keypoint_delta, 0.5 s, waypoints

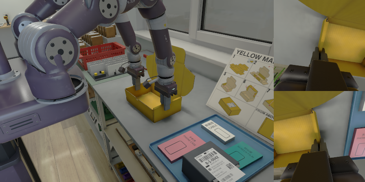R 98 481 724, 1 100 0, 54 0 -84, 9. L -31 481 926, 1 100 1, 53 0 -85, 9. Base. Camera 1323, -3 48 88, 100 6 0

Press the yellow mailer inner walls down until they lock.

R500511499500501495496501503 L499511500497500503502500495 B500500500
